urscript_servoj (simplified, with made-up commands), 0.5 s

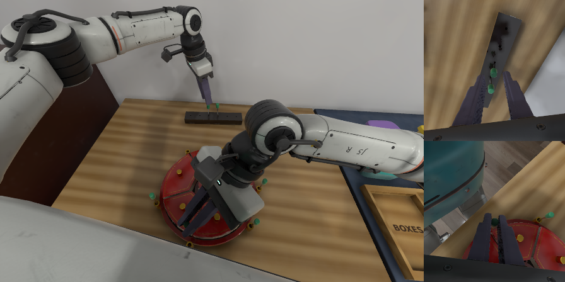R joints 75 17 -80 120 -79 72 -36, 199 85 906, -42 41 -81, 70 72 0, 11. L joints 95 22 -100 52 103 -77 -23, 643 168 885, 11 -15 -98, 79 62 -1, 30. Torso joints 311. Base. Head 14 52. Camera 143 19 1273, 60 15 -78, 25 -97 0
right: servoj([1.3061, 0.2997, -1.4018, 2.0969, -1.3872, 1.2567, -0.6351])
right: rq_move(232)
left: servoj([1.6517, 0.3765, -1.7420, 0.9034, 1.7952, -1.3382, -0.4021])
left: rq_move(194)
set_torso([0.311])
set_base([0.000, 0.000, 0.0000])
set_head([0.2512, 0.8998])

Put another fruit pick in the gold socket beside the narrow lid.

right: servoj([1.2527, 0.2708, -1.4595, 2.1063, -1.4290, 1.2399, -0.6961])
right: rq_move(254)
left: servoj([1.6454, 0.3739, -1.7337, 0.8911, 1.7906, -1.3217, -0.4150])
set_base([0.000, 0.000, -0.0001])
